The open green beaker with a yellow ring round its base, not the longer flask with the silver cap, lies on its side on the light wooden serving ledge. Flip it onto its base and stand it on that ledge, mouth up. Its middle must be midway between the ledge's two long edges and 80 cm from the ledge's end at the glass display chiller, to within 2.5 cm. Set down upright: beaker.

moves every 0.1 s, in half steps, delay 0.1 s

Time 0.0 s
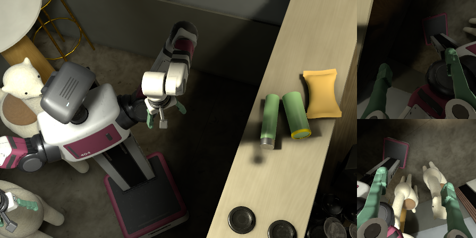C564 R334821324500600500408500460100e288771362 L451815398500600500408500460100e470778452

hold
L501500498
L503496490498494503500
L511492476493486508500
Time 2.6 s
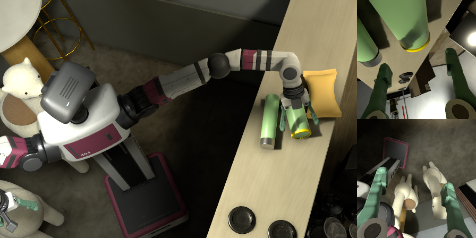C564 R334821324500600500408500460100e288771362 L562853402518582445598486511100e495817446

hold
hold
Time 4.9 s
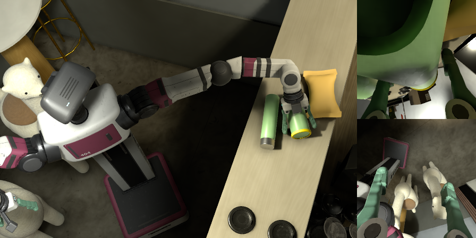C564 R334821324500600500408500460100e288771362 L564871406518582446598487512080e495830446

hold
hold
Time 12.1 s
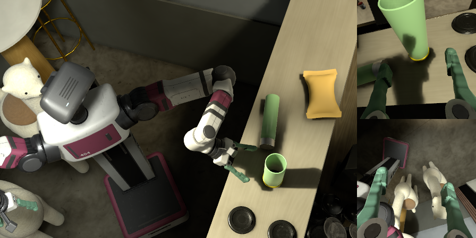C564 R333821324500600500408500460100e288771362 L517854369580556476472499404100e498822437

L500500500
hold
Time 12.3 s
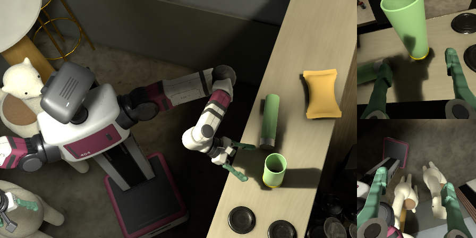C564 R334821324500600500408500460100e288771362 L517854369579556476472499404100e498822437

hold
hold
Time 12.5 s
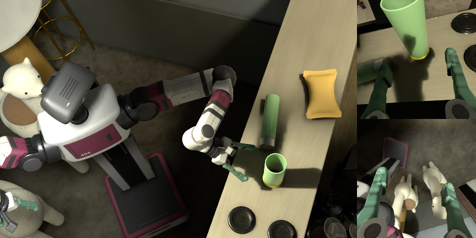C564 R334821324500600500408500460100e288771362 L517854369579556476472499404100e498822436

hold
hold
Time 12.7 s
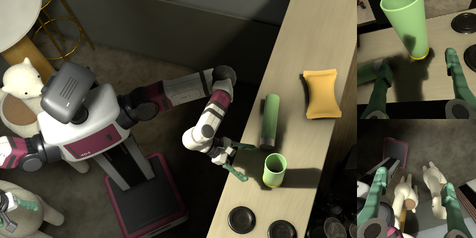C564 R334821324500600500408500460100e288771362 L517854369579556476472499404100e498822436

hold
hold
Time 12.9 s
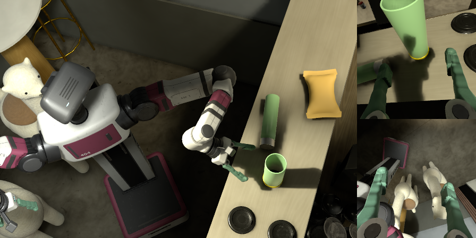C564 R334821324500600500408500460100e288771362 L517854369579556476472499404100e498822436

hold
hold
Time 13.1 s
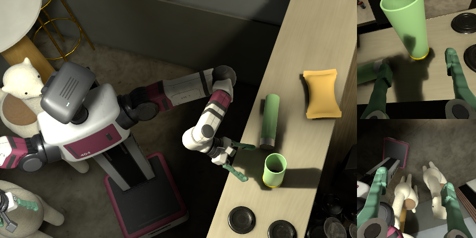C564 R334821324500600500408500460100e288771362 L517854369579556476472499404100e498822436

done
